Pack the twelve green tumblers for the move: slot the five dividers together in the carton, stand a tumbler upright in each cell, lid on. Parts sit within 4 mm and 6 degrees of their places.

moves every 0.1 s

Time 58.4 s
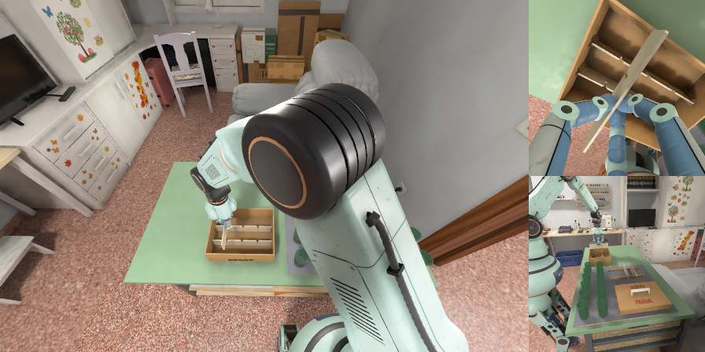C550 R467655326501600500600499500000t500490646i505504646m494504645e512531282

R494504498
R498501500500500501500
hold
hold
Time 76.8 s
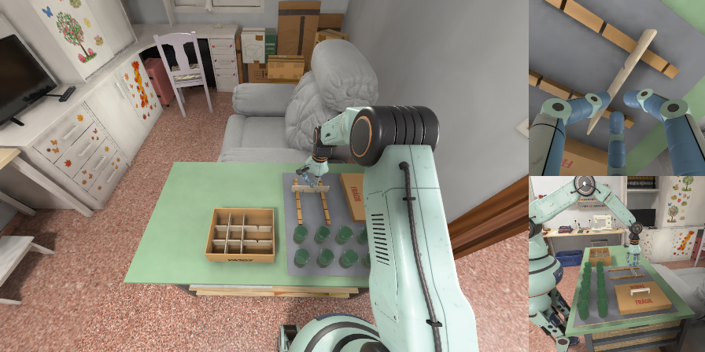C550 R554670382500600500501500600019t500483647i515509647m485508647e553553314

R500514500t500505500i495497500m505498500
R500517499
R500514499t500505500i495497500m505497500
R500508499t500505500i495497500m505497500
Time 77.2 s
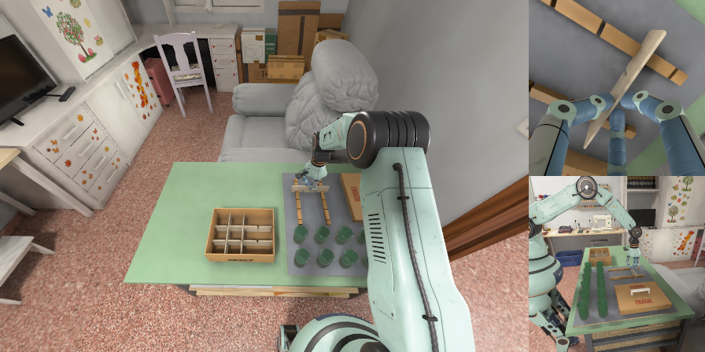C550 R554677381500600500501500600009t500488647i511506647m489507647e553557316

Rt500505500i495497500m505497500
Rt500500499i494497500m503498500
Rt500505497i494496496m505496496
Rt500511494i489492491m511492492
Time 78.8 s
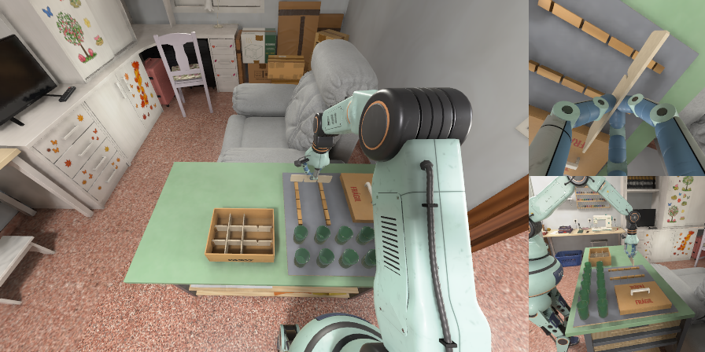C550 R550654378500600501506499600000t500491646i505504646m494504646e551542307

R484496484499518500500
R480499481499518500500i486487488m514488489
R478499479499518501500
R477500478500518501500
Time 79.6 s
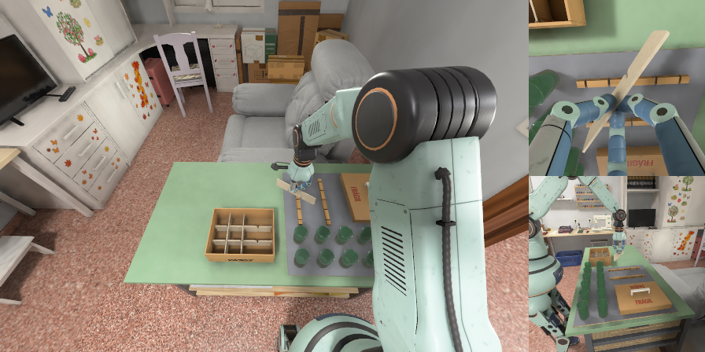C550 R531653359500600500558500581000t500491646i505504646m494504646e543532297

R477500477500518500500t500516491i487487489m514488489
R476499477499519500500
R476500477499519500500
R476500478500518500500
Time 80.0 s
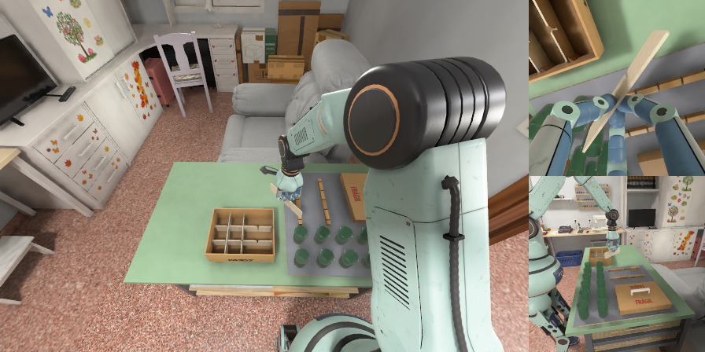C550 R520653349500600500578500562000t500491646i505504646m494504646e538528292

R477500477500518500500
R477500477499519500500
R479500480499519500500
R481500482500518500500
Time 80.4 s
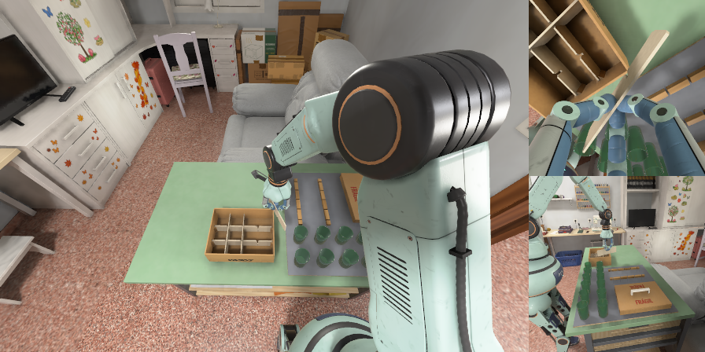C550 R510653340500600500593500538000t500491646i505504646m494504646e533526287

R483500484500518500500
R486500487500518501500i488486490m513487490
R489501490499518501500
R488501489499517500500
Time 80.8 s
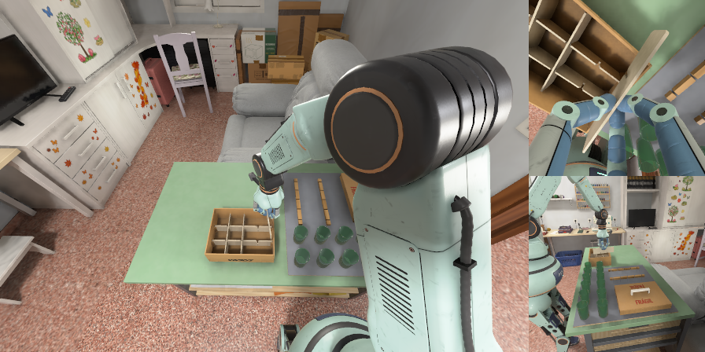C550 R504653334500600500599500514000t500490646i506504646m494504646e530524285

R483503483500511500500
R479504480500506500500t500515491i483490487m517490488
R484506484
R490506490
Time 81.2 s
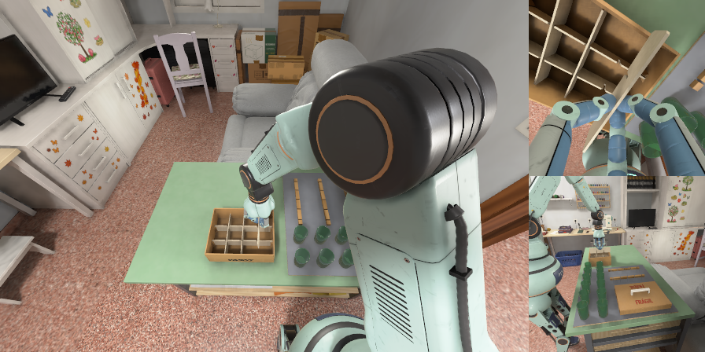C550 R496655327500600500600500499000t500491646i505504646m494504646e526524283

R496504496
hold
Rt500515492
hold
R500501500
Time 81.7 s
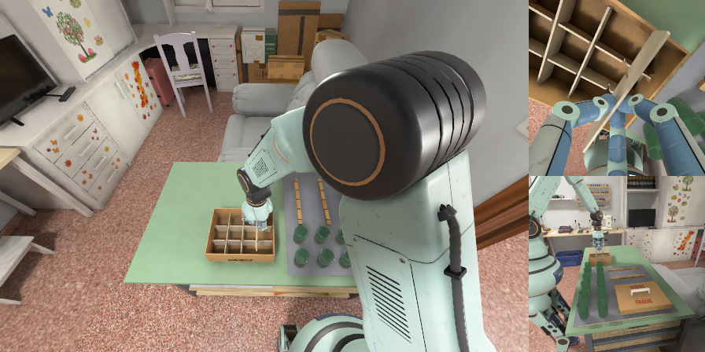C550 R495656325500600500600500499000t500491646i505504646m494504646e525525282

R500506500501500502500
R500513499501500503500
R501521499
R500525500
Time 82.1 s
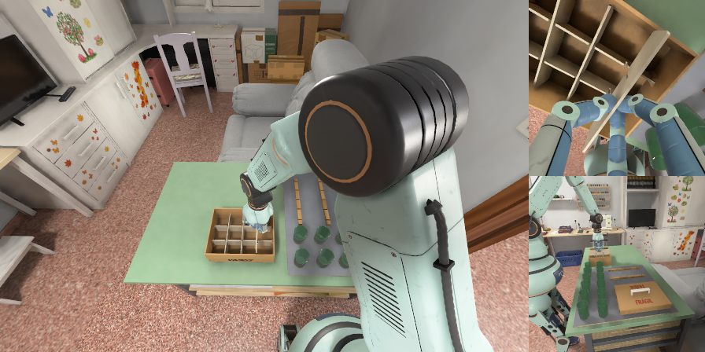C550 R495662325497600501600503499000t500491646i505504646m494504646e524527285

R500522500
R500516500
R500515500
R500517500
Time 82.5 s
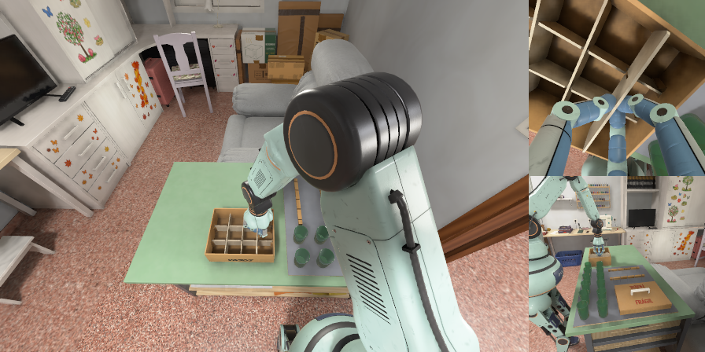C550 R495670325497600500600503500000t500491646i505504646m494504646e521532290

R500519500
R500519500
R500515500
R500510499t500510495i489493493m511493493
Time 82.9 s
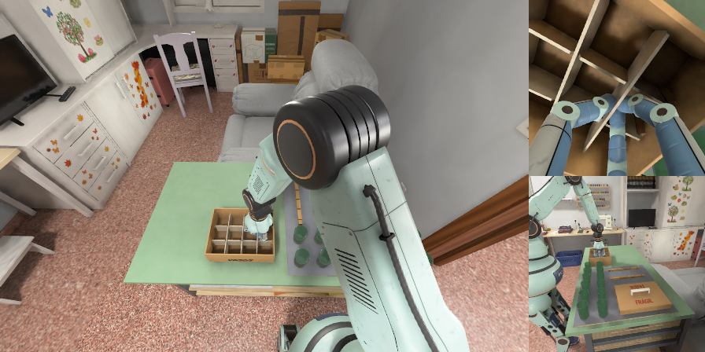C550 R495678325497600500600503500000t500491646i505504646m494504646e519537294

R500504500t500502499i497498499m503498499
Rt500498500i501501500m499501500
Rt500497500i503501500m497502500
Rt500497499i503501499
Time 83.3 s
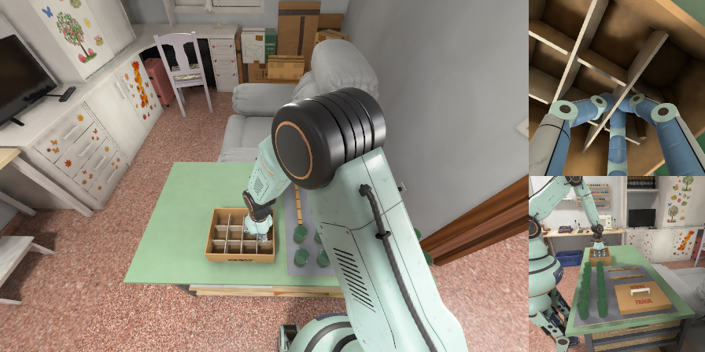C550 R495679325497600501600503500004t500488647i507506646m493505646e518538295

Rt500498500
Rt500499500i503501500m497501500
Rm496501501
Rt500501500i504501501
Rm495501502
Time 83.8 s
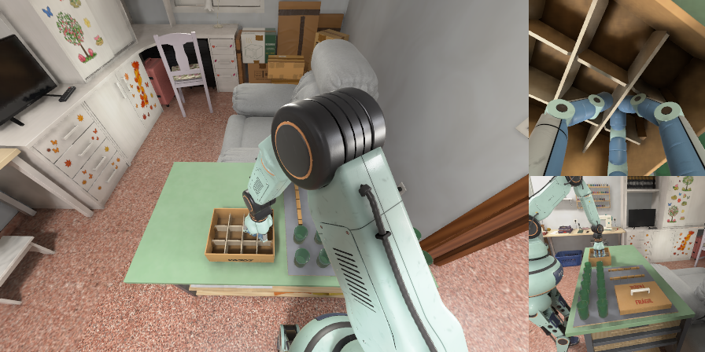C550 R495679325497600501600503500005t500487646i507506645m493506645e518538295

Ri505502502
Rm495501502
Rm494502502
Ri505502502
Ri506502503m494502502
Rm493501502
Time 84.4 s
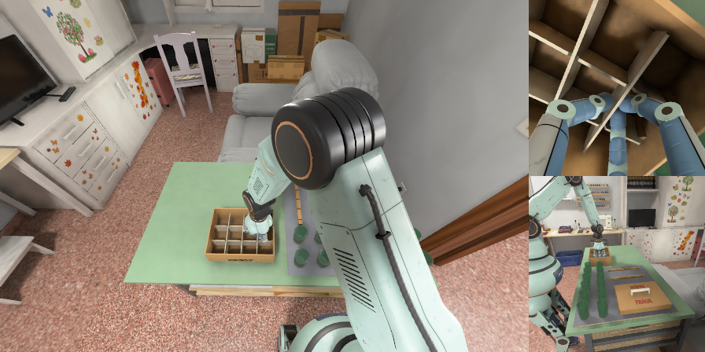C550 R495679325497600501600503500006t500487646i507507645m492506645e518538294

hold
Ri506501502m493501502
Ri506501502
Rt500499500i507501502m493501502
R500498500t500496500i512503502m488503502
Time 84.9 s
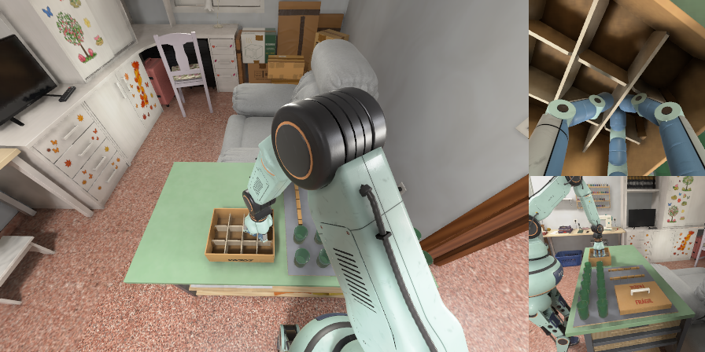C550 R495679325497600501600503500007t500487646i508507646m491506645e518538294

R500492500i514504502m486504503
R500482500i512504502m488504502
R500470500i509503501m492503502
R504467499i498500500m503500500
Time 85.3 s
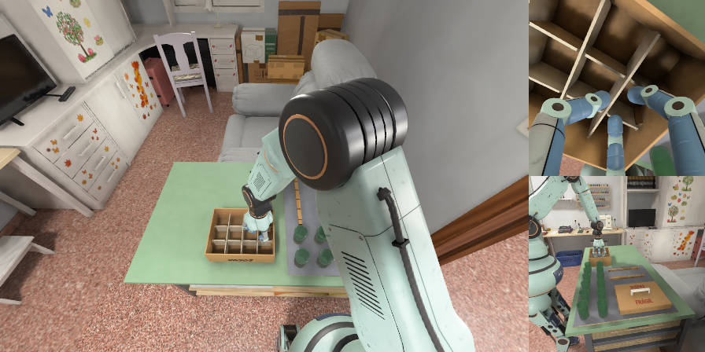C550 R495671325497600501600503500028t500483646i522511648m478510648e521532290

R509472499i494498499m507498499
R521480498500503500500i493498499
R536488497499509499500
R546494497499512499500
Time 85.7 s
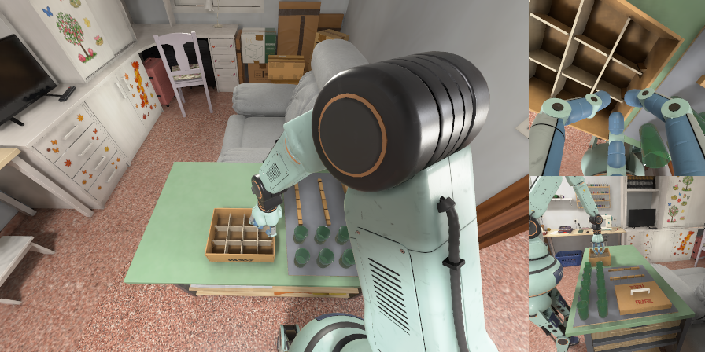C550 R502662324497600501600503496020t500483646i516509647m484509647e529525285

R550498496500512499500
R552500495500513498500m501500500
R551501495499514498500
R546503496499512498500
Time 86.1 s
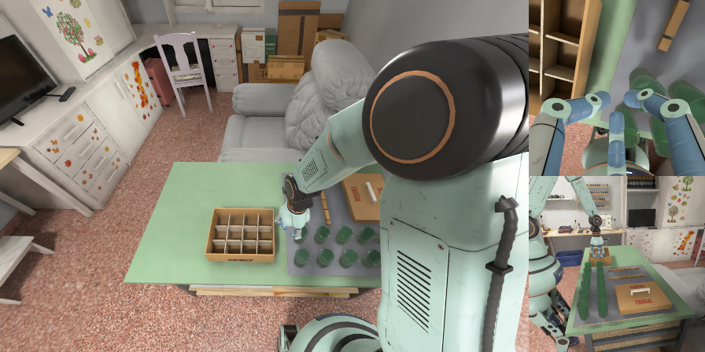C550 R526661322499600500597501474018t500483646i515509647m485509647e540522284

R541504497500509498500
R531505498500505499500
R519506498
R510505499
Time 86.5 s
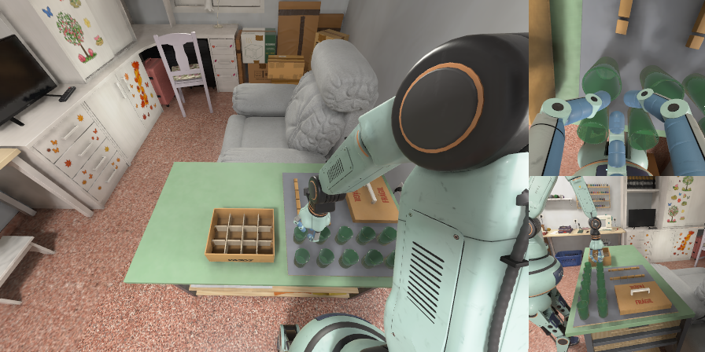C550 R540663321499600500594501465018t500483646i515509647m485509647e547522285

hold
hold
R499501500
R499503501
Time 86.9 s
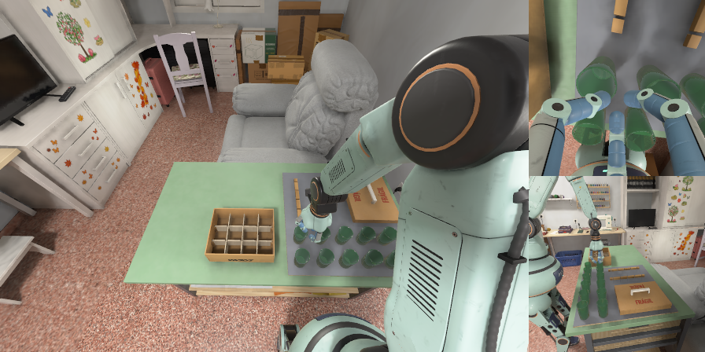C550 R541664321500600500594500466018t500483646i515509647m485508647e547522286

R498507501
R498512501
R499516501t500504500i495497500m505497500
R499514501
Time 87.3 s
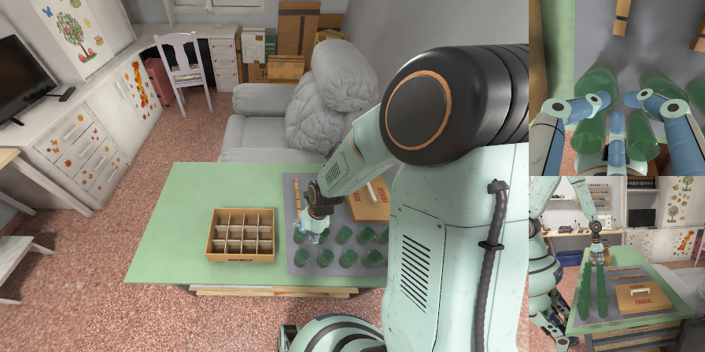C550 R541668321500600500594500466018t500483646i515509647m485508647e546525290

R499509500t500504500i495497499m505497499
R499504500t500504500i495497499m505497499
Rt500504500i495497500m505497500
Rt500504500
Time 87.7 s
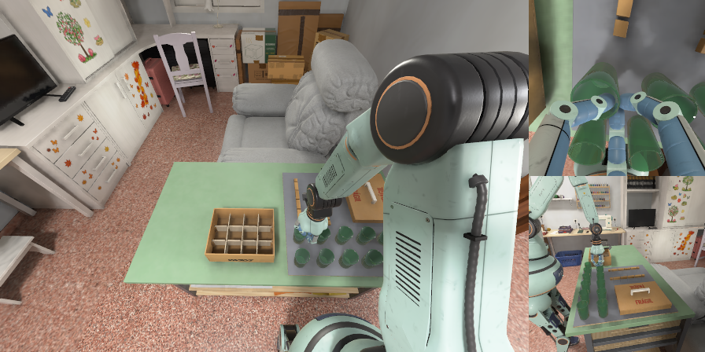C550 R540671321500600500594500466005t500489647i508505647m491505647e546527292

Rt500501499i499499499m502499499
Rt500510494i488493491m513492491
Rt500520487i477486481m524486480
Rt500525483i472483475m529482473
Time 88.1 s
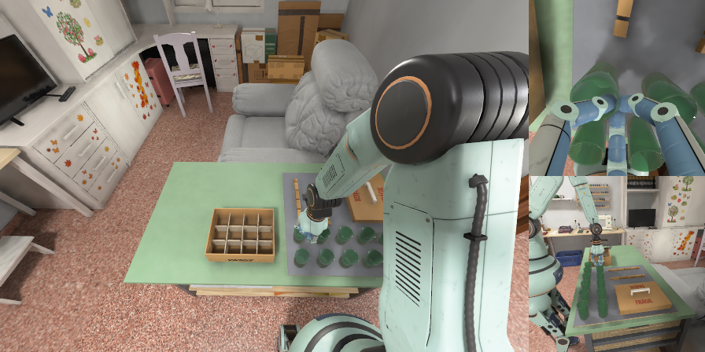C550 R540671321500600500594500466000t500490646i506504645m494504646e546527292

R500494500i473484476m528483474
R500485500i474484477
R500471499m527483475
R498459500t500523485
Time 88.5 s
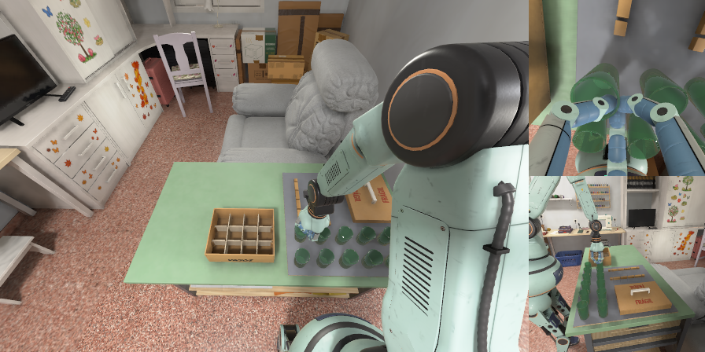C550 R540664321500600500594500466000t500491645i505503645m494504645e546522286

R491455502
R481459504
R466474507500500501500
R453488511500500502500
